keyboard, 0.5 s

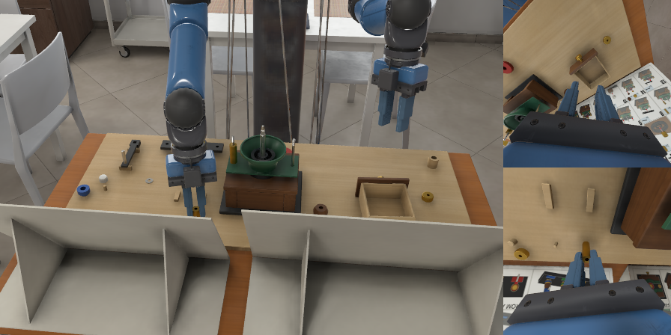R -118 729 768, 4 98 -20, 99 0 17, 14. L 285 578 865, 0 98 -20, 63 -16 -76, 33. Base. Camera 787, 0 63 78, 100 0 0

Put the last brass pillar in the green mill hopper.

R> d13 r44 w2 i1 q7 x14
